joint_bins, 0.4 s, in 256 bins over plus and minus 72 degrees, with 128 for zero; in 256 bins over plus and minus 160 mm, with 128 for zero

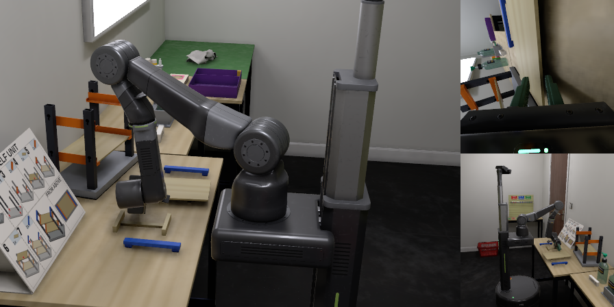R joints 14 74 114 -110 66 -81, 425 -262 815, 4 -90 -44, -2 44 -90, 26. Torso joints 525. Base. Camera 35 1462 1669, 7 -92 -37, -100 -8 3

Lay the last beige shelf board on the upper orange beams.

133 130 127 123 129 128 61 128 128 128 128
